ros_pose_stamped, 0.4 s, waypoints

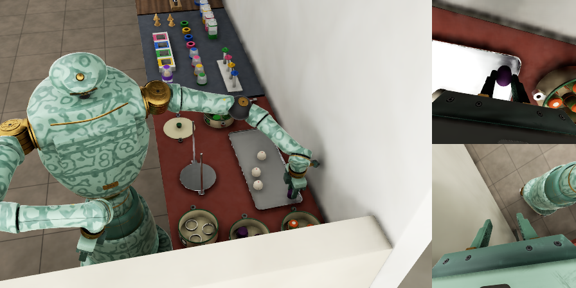R 430 -147 987, -17 -29 -94, -85 52 0, 53. L 427 658 823, 0 1 -100, 97 -25 0, 31. Base. Camera 1200 -96 2134, -62 32 -71, 45 89 2
right_pose: {position: {x: 0.4303, y: -0.1467, z: 0.9873}, orientation: {x: 0.483, y: -0.858, z: 0.086, w: 0.150}}
right_gripper: {position: 0.0534}
left_pose: {position: {x: 0.4268, y: 0.6576, z: 0.8228}, orientation: {x: -0.792, y: -0.610, z: -0.003, w: 0.004}}
left_gripper: {position: 0.0313}
base: {forward: 0.0000, left: 0.0000, turn_left: 0.000}

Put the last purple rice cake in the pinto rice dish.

right_pose: {position: {x: 0.4300, y: -0.1471, z: 0.9875}, orientation: {x: 0.483, y: -0.858, z: 0.086, w: 0.150}}
left_pose: {position: {x: 0.4536, y: 0.6072, z: 0.8727}, orientation: {x: -0.795, y: -0.607, z: -0.004, w: 0.005}}
left_gripper: {position: 0.0305}
